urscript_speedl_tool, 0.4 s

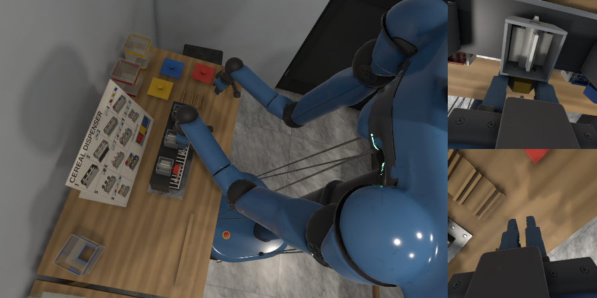R 172 1089 725, -12 98 13, 72 0 69, 14. L 19 1024 421, -1 100 1, 17 -1 99, 40. Base. Camera 1179, 17 92 36, 98 -18 0

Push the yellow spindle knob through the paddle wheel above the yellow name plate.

speedl(in_tool([0.000, 0.000, 0.000, 0.00, 0.00, 0.00]), a=5) # right
rq_move(217) # right
speedl(in_tool([0.002, 0.001, 0.000, 0.00, 0.00, 0.00]), a=5) # left
rq_move(116) # left
set_base([0.000, 0.000, 0.000])
